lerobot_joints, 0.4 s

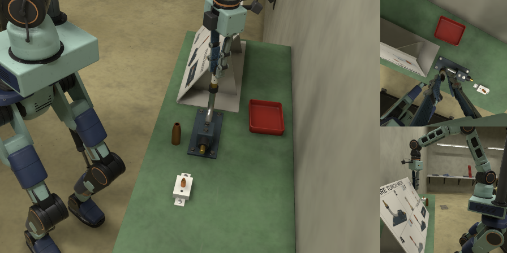R joints -45 27 -21 92 11 63 129, 479 248 194, 0 0 -100, 95 -31 0, 21. Torso joints 338. Base. Camera 983 -537 828, -43 60 -68, 76 64 8
{"j1.pos": -44.9, "j2.pos": 26.5, "j3.pos": -21.5, "j4.pos": 92.0, "j5.pos": 10.7, "j6.pos": 63.1, "j7.pos": 128.7, "grip.pos": 15, "t1.pos": 337.7, "forward.pos": 0.0, "left.pos": 0.0, "turn_left.pos": 0.0}

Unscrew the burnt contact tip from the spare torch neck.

{"j1.pos": -52.3, "j2.pos": 28.1, "j3.pos": -32.0, "j4.pos": 92.3, "j5.pos": 16.6, "j6.pos": 63.9, "j7.pos": 169.4, "grip.pos": 15, "t1.pos": 338.0, "forward.pos": 0.1, "left.pos": 0.0, "turn_left.pos": 0.0}
